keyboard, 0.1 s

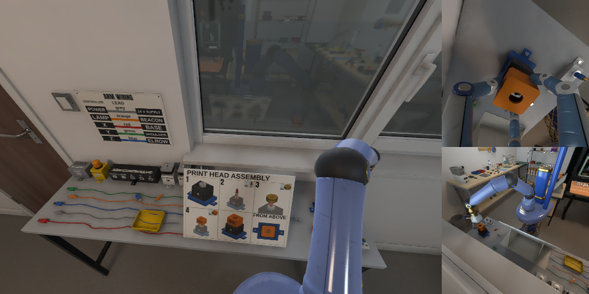R 489 660 425, 0 100 0, -9 0 -100, 55, tips 0 -30 144, 33 17 146, -34 18 146. Base. Camera 766, 0 65 76, 100 0 0

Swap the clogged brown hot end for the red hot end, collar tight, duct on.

> d2 r16 s1 x15 index 0 2 0
